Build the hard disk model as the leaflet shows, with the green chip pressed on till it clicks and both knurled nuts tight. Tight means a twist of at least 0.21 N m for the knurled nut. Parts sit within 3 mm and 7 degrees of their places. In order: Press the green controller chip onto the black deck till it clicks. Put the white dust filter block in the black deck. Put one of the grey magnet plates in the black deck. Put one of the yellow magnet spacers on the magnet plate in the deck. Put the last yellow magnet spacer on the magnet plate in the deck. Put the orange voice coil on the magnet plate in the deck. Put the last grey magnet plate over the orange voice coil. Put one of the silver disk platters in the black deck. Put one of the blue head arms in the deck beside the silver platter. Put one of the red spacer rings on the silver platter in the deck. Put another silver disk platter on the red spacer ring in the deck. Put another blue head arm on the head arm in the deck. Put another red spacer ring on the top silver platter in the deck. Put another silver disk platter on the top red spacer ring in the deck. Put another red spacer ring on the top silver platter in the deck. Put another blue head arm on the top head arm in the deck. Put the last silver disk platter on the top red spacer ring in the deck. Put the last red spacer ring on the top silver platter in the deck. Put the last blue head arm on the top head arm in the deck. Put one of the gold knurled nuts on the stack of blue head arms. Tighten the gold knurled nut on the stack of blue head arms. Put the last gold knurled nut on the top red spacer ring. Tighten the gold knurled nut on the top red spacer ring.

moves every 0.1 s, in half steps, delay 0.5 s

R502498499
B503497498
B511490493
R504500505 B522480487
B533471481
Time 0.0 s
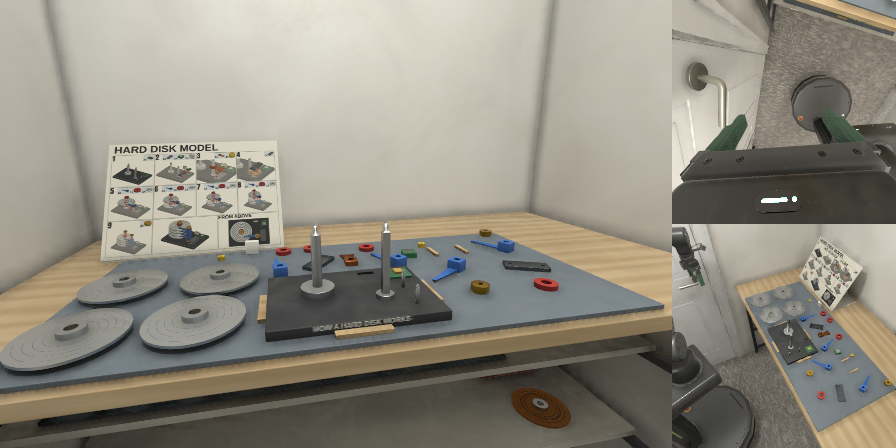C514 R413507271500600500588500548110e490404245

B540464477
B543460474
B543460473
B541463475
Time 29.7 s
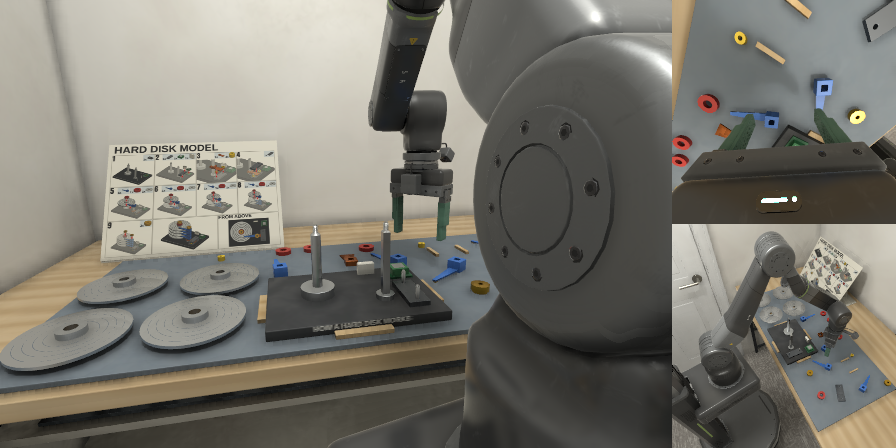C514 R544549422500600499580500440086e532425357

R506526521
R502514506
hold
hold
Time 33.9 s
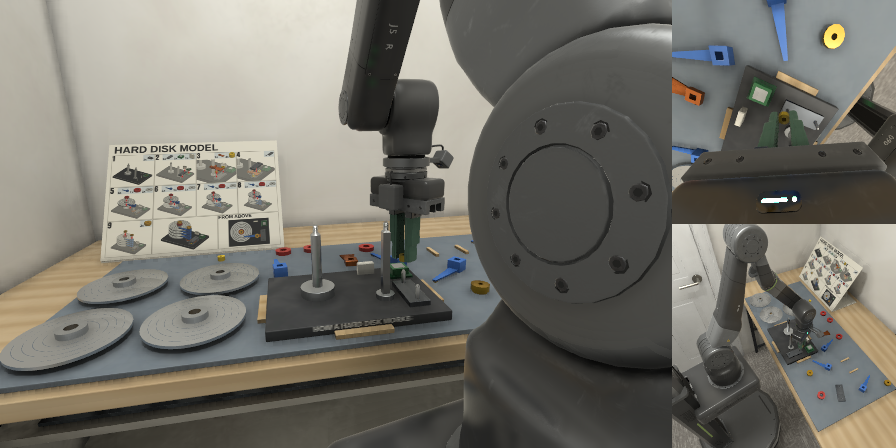C514 R528549381500600500564500424015e524411335

R501510498502500501500
R501520498
R502524499
R502524499
R499524498
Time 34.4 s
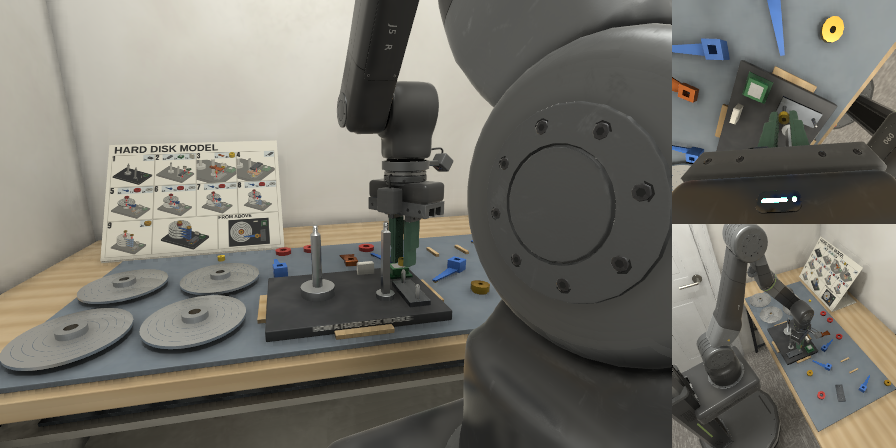C514 R528550381500600499565500424015e524411335

R499520498
R499512498
hold
hold
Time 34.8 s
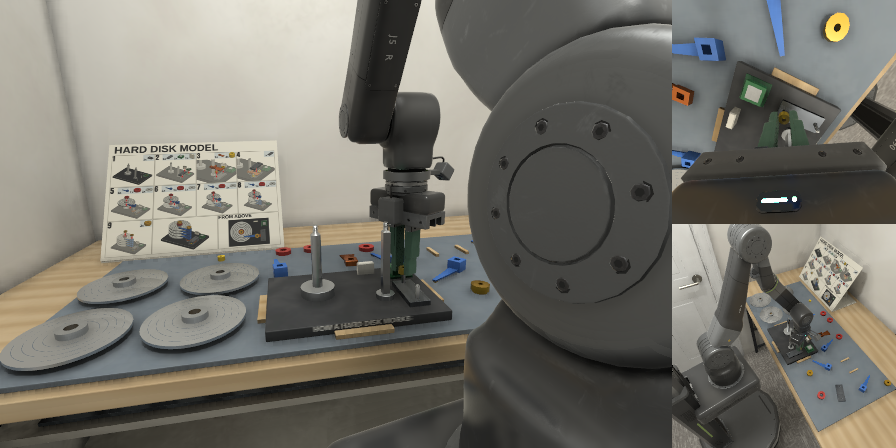C514 R528555381499600500565501424015e523413339

R499498498
hold
hold
hold
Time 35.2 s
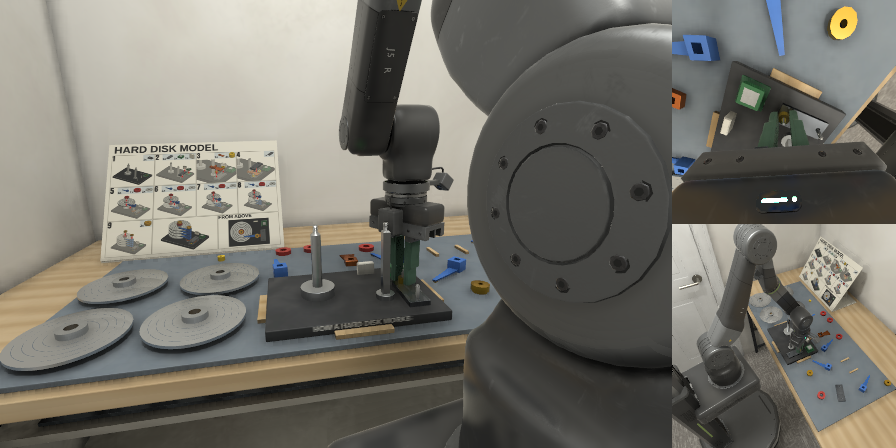C514 R528557381499600500565501424015e522415342

R501500498500500500515
R501500498500500500513
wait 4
R498490501
R495468504
R478452512
R442452529500496500500
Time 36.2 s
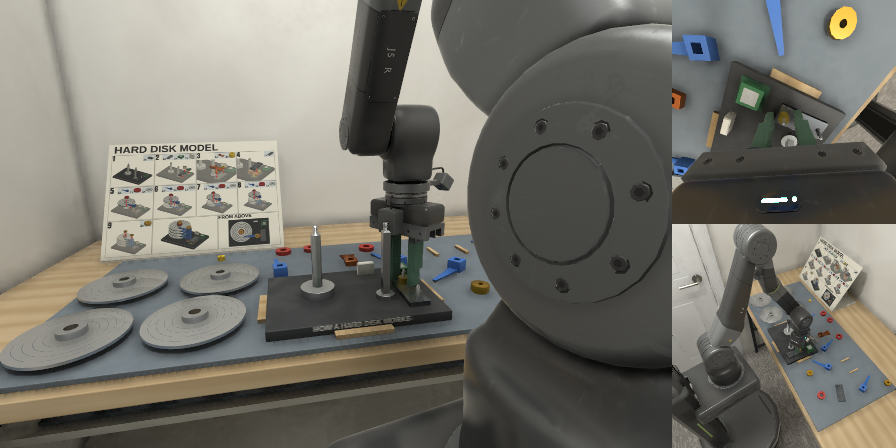C514 R528557381499600500565501424028e522415342

R411462546500490500500
R395474556500484500500
R390486560500478500500
R388494560500476500500
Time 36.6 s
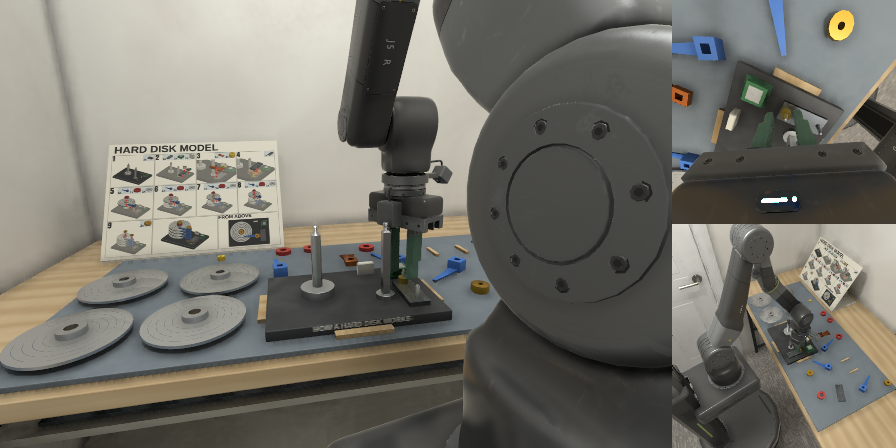C514 R526552382499600501565501424028e523412337

R389498558500478500500
R389500558500478500500
R390504560501476502500
R390508560501476502500
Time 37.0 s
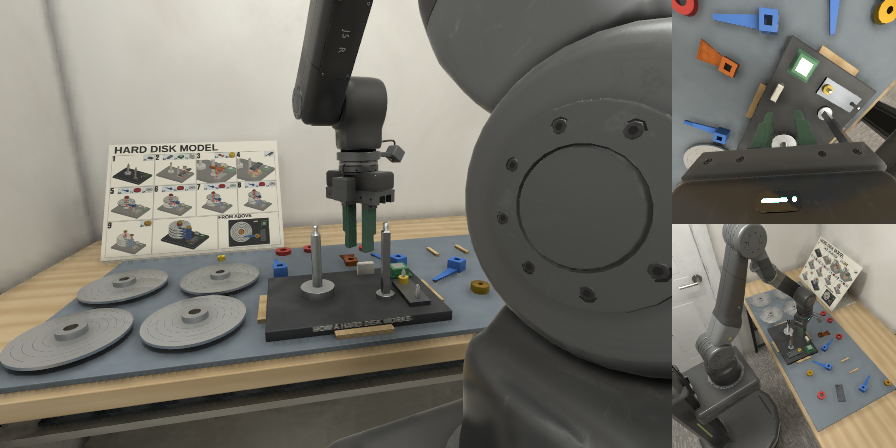C514 R505546393500600500573500431028e514414337

R390510560501478502500
R391514557501478502500
R393518557500478500500
R399522555500482500500
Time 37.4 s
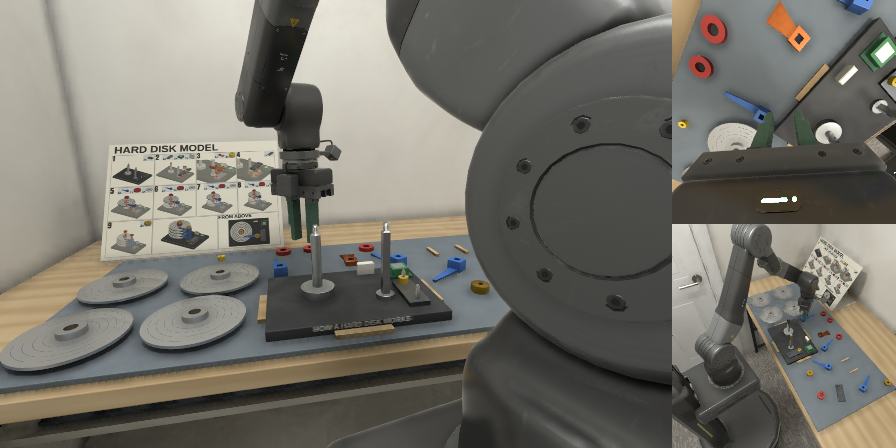C514 R480546406501600500584500445028e501422344

R408524550501488502500
R426526541501492502500
R444528530
R466528518
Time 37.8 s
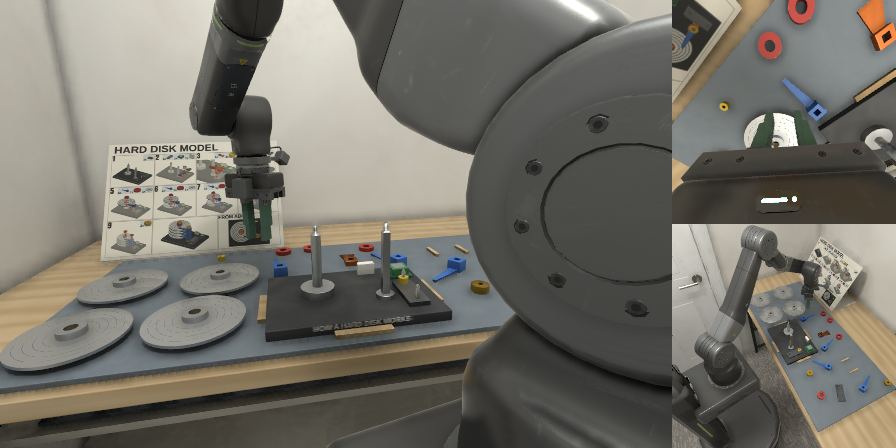C514 R456549419501600500592499460028e488435351

R484522509502500501500
R497510503
hold
hold
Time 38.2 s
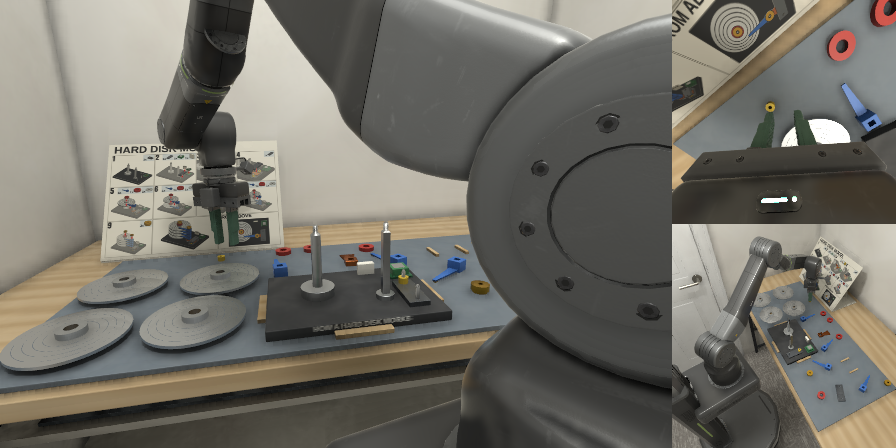C514 R439555428501600499594499466028e477450357

hold
hold
hold
hold
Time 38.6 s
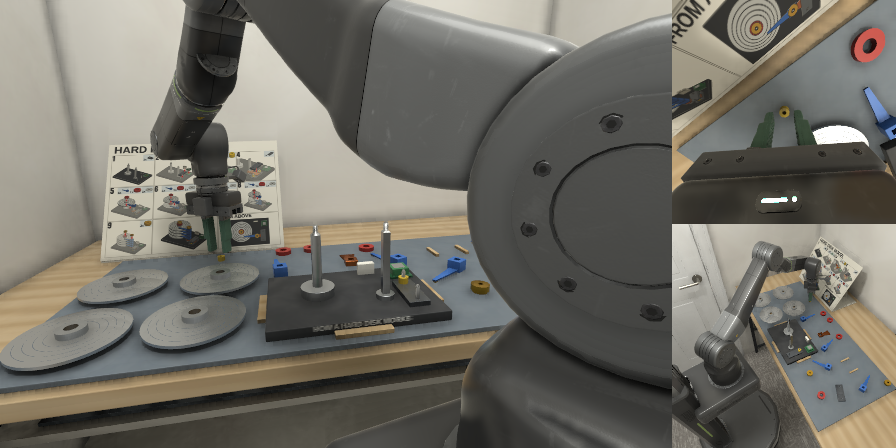C514 R436558429500600500594500466028e476453358

R504498501
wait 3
R499510498
R499520496
R499522496498500501500
R501516498
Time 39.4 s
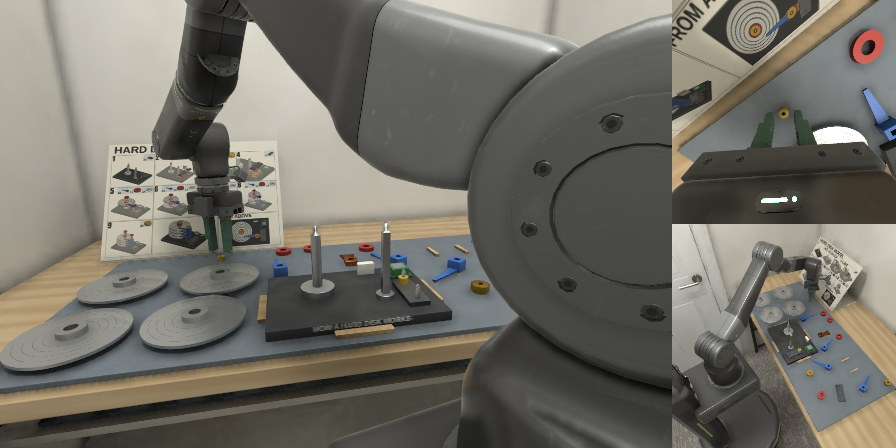C514 R437558429500600500594500466028e476453359

R504508499
hold
hold
hold
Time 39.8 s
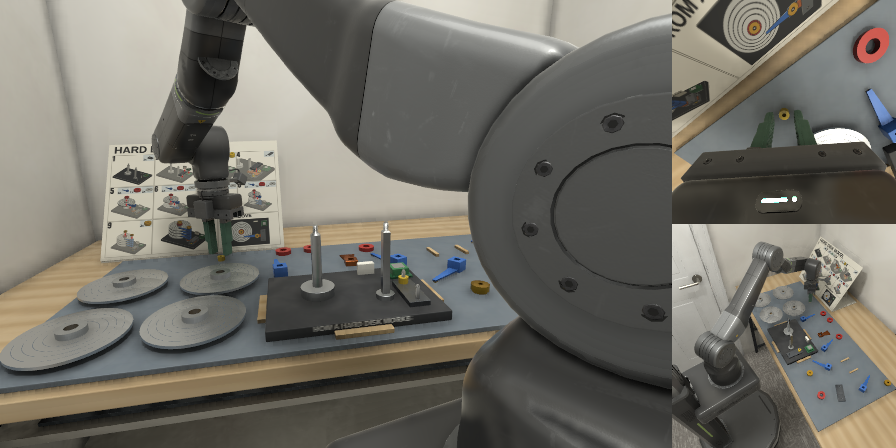C514 R436561429500600500594500466028e475455359

R502498499501500502480
hold
hold
hold
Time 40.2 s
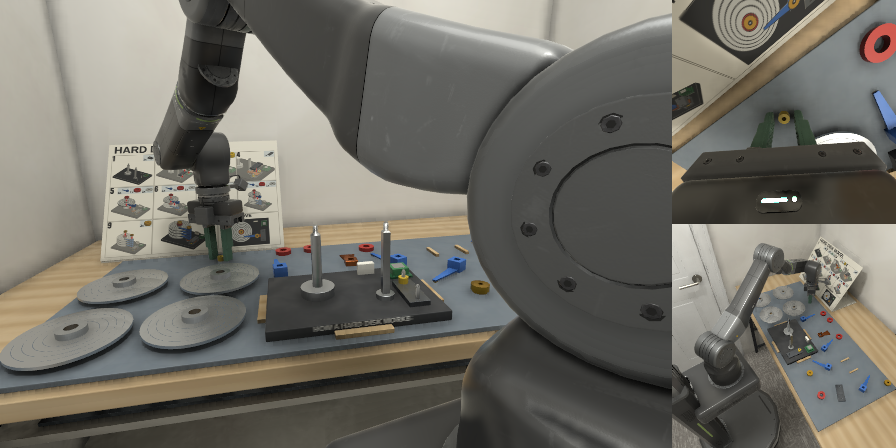C514 R436563429500600499594500466028e475456360

hold
hold
R504496499
R513480501
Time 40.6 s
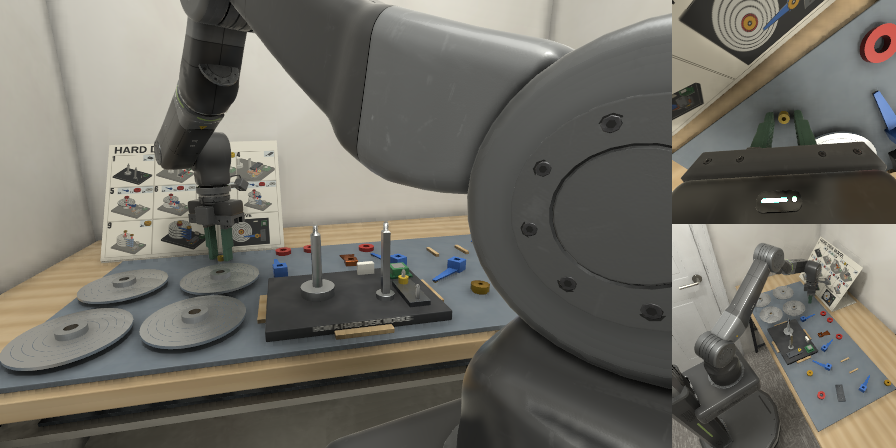C514 R436563429499600500594500466028e475456360

R528462505
R562456506500506500500
R593462505499512498500
R611468502499520498500
R615472497500530500500
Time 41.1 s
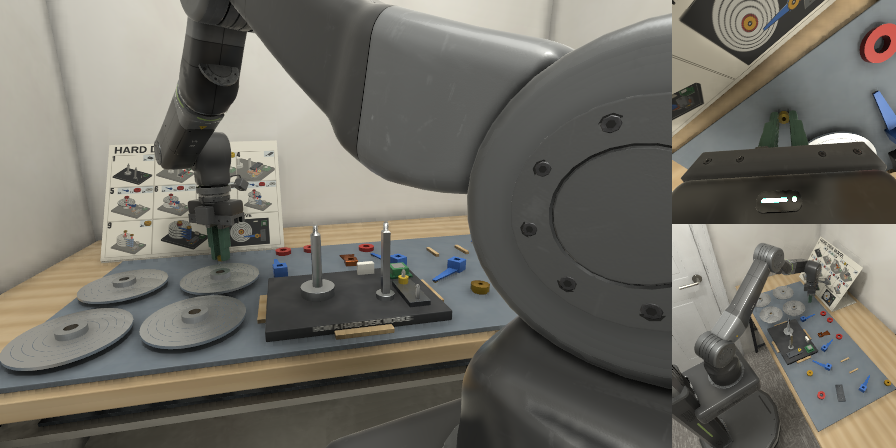C514 R437563429500600500594500466014e476455359

R619476486500536500500
R618480476500536500500
R615484466500536500500
R613486458499536498500
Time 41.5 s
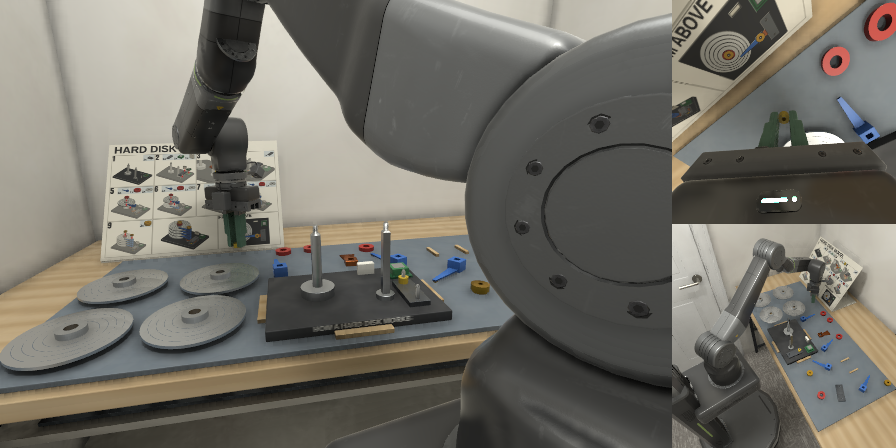C514 R452554431500600500592500460014e486444359

R608486449499536498500
R604488440499536498500
R597490429500536500500
R590494421500536500500
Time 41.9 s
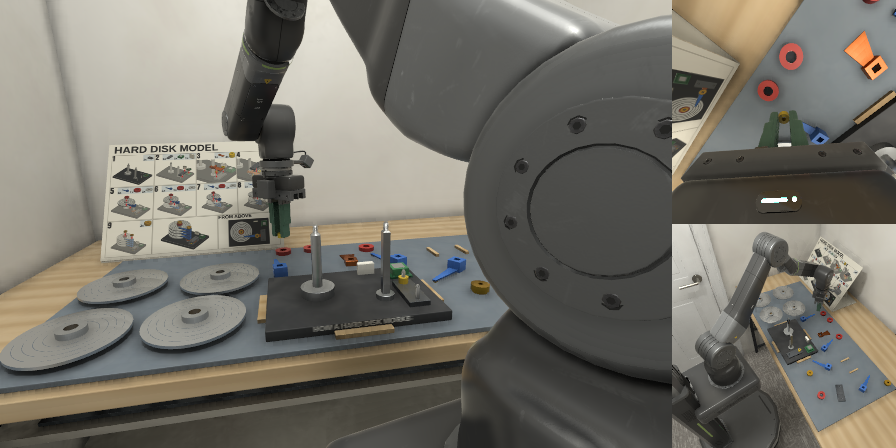C514 R477550428499600500578501438014e500433357

R584494412499536498500
R578496406499536498500
R568498400500534500500
R558500397500532500500
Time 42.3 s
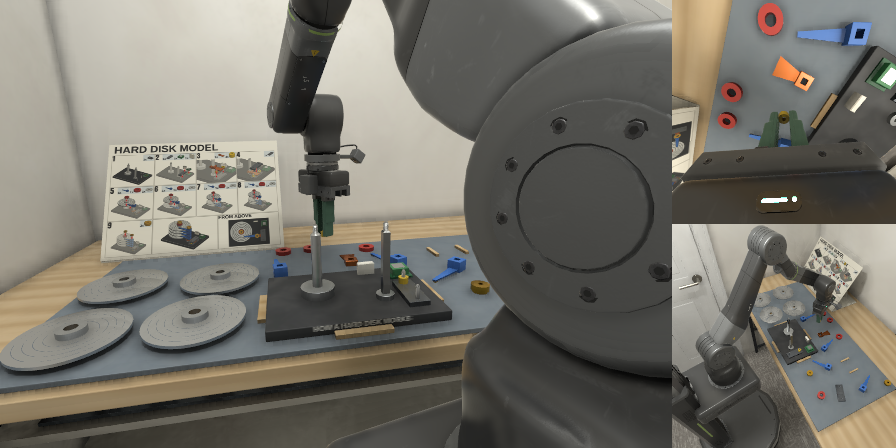C514 R500547416499600500559500419014e512422350

R548502397499526498500
R539504402499518498500
R528506415
R520506430498502501500
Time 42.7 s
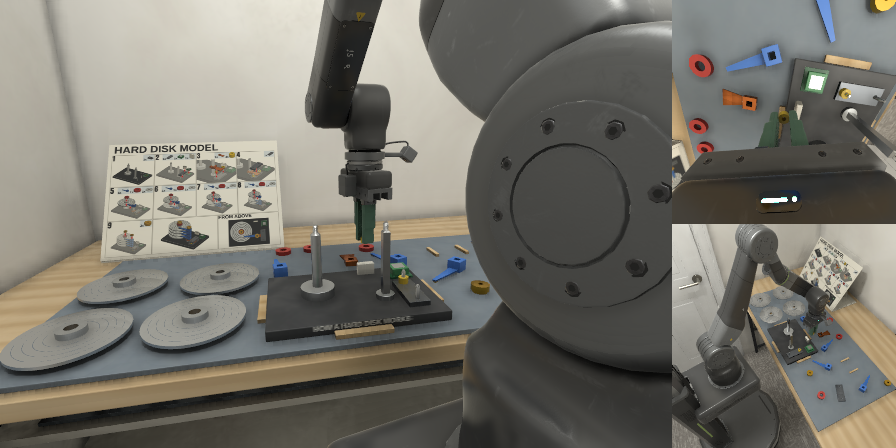C514 R518547398499600501535501406014e521414339

R511508449498502501500
R505510465
R501506483
hold
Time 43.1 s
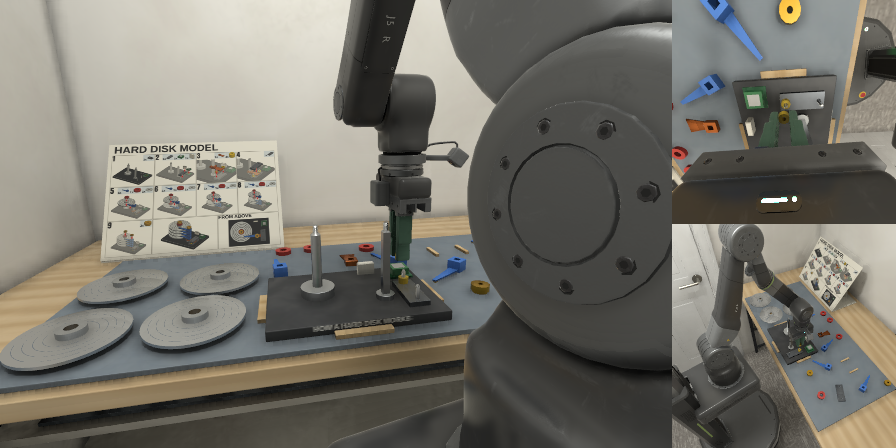C514 R528548376500600501518501402014e525408329

R500500500
hold
hold
hold
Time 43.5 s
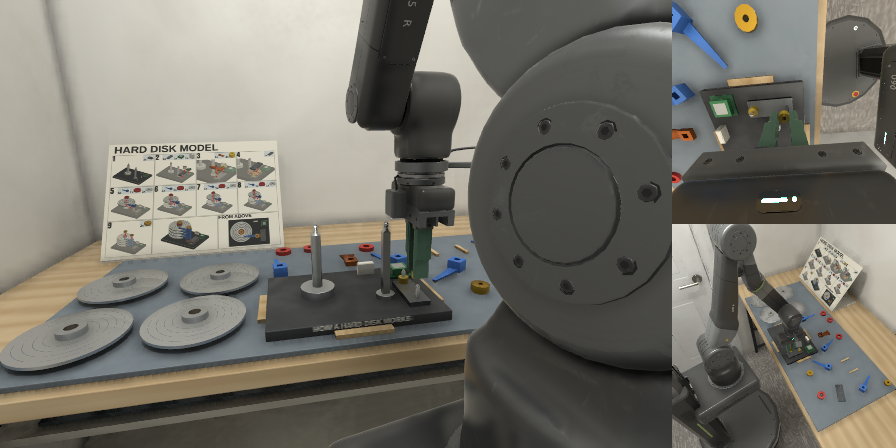C514 R531549367500600500517500402014e526407327

R499500498
hold
hold
hold
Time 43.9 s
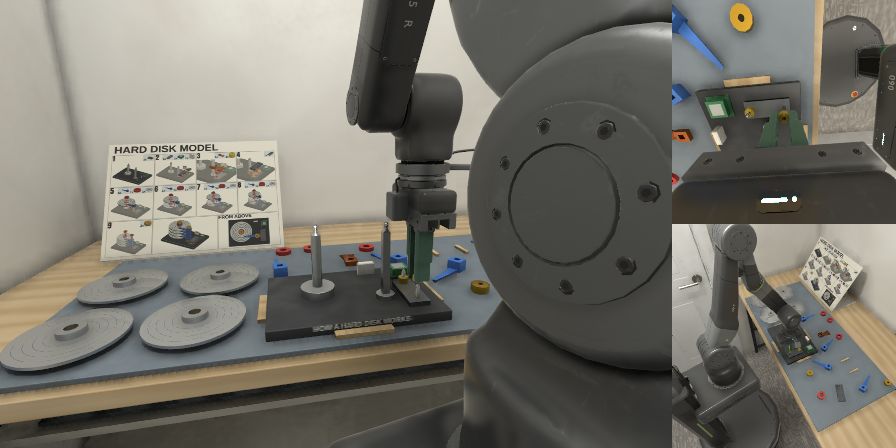C514 R531550366500600500517500402014e525407327

R500510500
R502520499
R501524498
R499522498
R499522498
R500520500
R502512499
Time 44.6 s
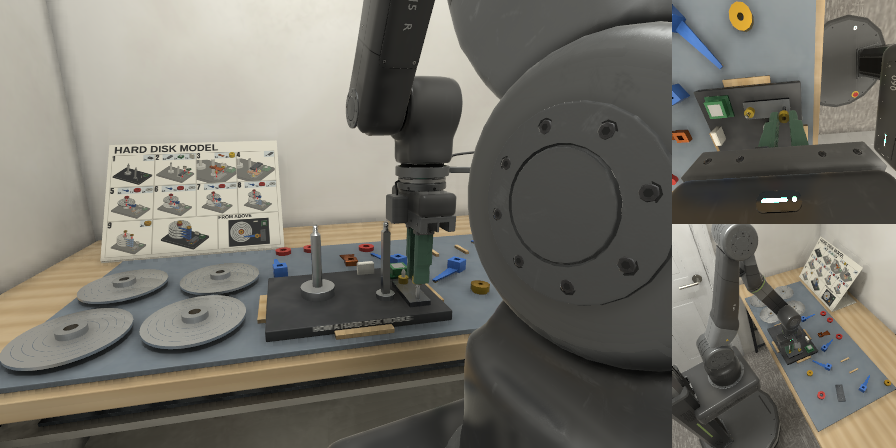C514 R531552366500600500517500402014e525408330

hold
hold
R500500500
hold
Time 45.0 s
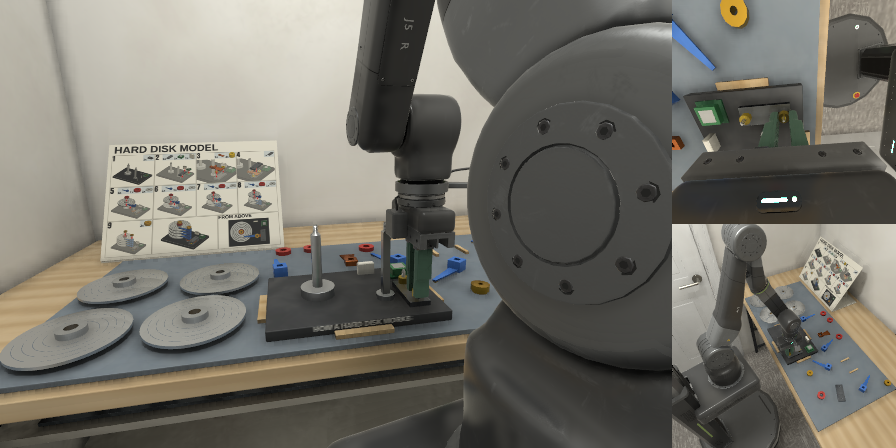C514 R531557366500600500517500402014e523411336

hold
hold
hold
hold
hold
hold
R500500500500500500524
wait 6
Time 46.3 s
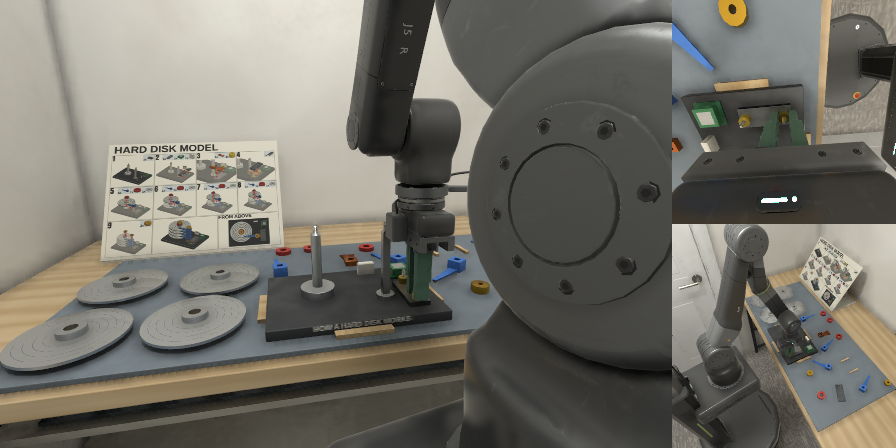C514 R531557367500600500517500402014e523411336

R501486498
R502466499
R500454523501488504500
R500456554498468509500
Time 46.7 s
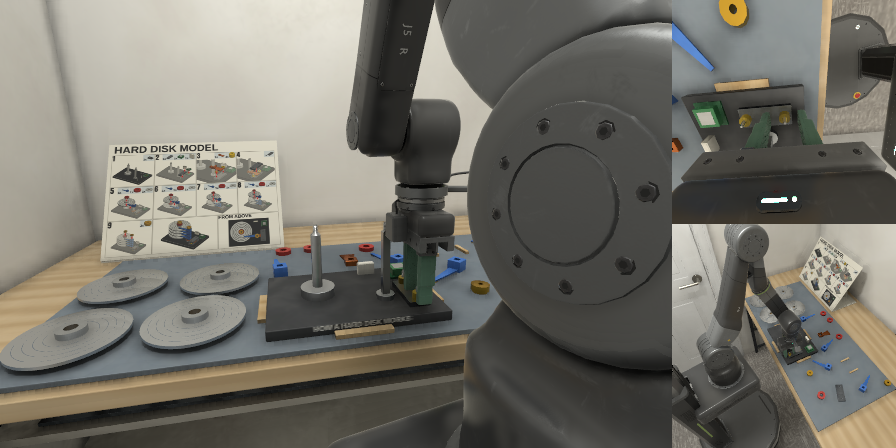C514 R531557367500600500517500402038e523411336

R498468573496450514500
R491484579492438517500
R484496577490432517500
R479502574488428516500
